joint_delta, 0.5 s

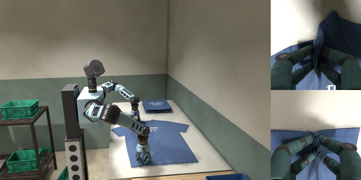R joints -46 119 18 122 -88 53 47, 379 -312 14, 0 0 -100, -100 0 0, 1, tips 19 -10 129, 19 7 128, -19 8 128, -19 -8 128. L joints 94 72 -115 123 -100 72 53, 378 273 14, 0 -1 -100, 100 0 0, 1, tips 19 10 129, 19 -7 129, -19 -9 129, -19 9 129. Torso joints 668. Base. Camera 244 -1409 801, 8 96 -27, 100 -9 -2

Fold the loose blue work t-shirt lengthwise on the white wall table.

R500496500502497501501499t500521488i500470479m500469479r500531479 L503501495503497498503499t500478488i500530478m500531478r500469478 T516 B500500500
